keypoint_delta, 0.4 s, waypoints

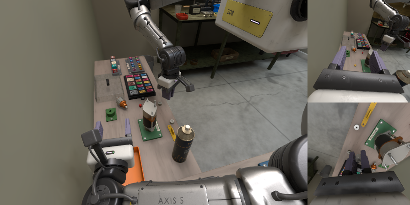R 73 424 499, 0 100 0, -60 0 -80, 14. L -98 323 240, -15 0 99, 99 0 15, 62. Base. Camera 591, 2 69 73, 100 -3 0

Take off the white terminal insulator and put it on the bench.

R512600513496499486506499516 L500499500 B500500500
